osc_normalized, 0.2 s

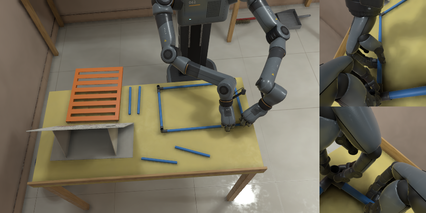R 696 41 798, 0 2 -100, 100 -4 0, 6, tips 15 32 124, 24 54 125, 6 55 124, -14 43 56. L 692 132 815, 1 0 -100, -42 91 0, 7, tips 17 -35 123, 24 -58 124, 6 -58 125, -14 -42 57. Base. Camera 1275 -282 2051, -51 -1 -86, 9 99 -6

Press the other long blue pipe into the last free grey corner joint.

[-0.001, 0.024, 0.006, 0.000, 0.000, 0.000, 1.00, 0.000, 0.000, 0.000, 0.000, 0.000, 0.000, 0.000, 0.000, 0.000, 0.000, 0.000, 0.000, 0.000, -0.001, -0.027, 0.002, 0.017, -0.015, 1.00, 0.000, 0.000, 0.000, 0.000, 0.000, 0.000, 0.000, 0.000, 0.000, 0.000, 0.000, 0.000, 0.000, 0.000, 0.000]
